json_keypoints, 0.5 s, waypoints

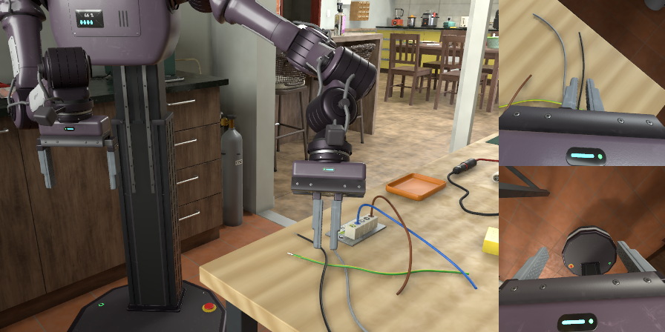R 443 37 920, 0 0 -100, 0 -100 0, 110. L 598 470 888, 53 -6 -85, -15 -99 -2, 13. Camera 1215 381 1222, -94 -4 -33, -4 100 0
{"right": {"points": [443.1, 37.4, 1040.5, 442.9, 102.1, 920.3, 442.9, -27.9, 920.7]}, "left": {"points": [535.0, 477.4, 989.9, 595.6, 453.9, 887.8, 600.5, 486.3, 888.5]}}

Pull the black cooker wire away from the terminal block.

{"right": {"points": [442.4, 37.2, 1040.5, 442.3, 102.1, 920.5, 442.3, -27.9, 920.6]}, "left": {"points": [548.6, 481.7, 942.6, 599.0, 452.5, 836.4, 606.8, 484.3, 836.3]}}
